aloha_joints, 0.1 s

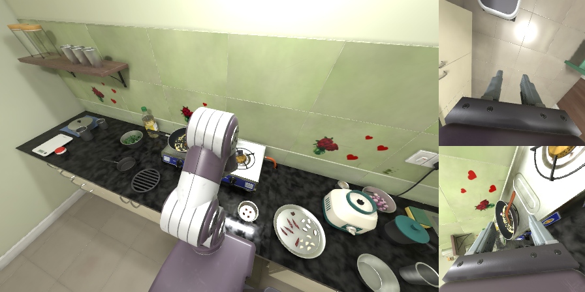R joints 90 -12 47 127 -48 -44 -87, 176 -541 310, 51 -66 -54, -50 28 -82, 70. L joints 6 10 35 109 0 21 0, 389 221 205, 7 1 -100, -11 99 0, 39. Torso joints 810. Base. Head -69 46. Camera -30 -76 867, 25 -65 -72, -93 -36 0
[0.098, 0.180, 0.606, 1.908, 0.002, 0.374, 0.007, 0.42, 1.569, -0.209, 0.822, 2.216, -0.833, -0.768, -1.518, 0.74, 0.810, 0.000, 0.000, 0.000, -1.199, 0.798]

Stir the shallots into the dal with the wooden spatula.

done
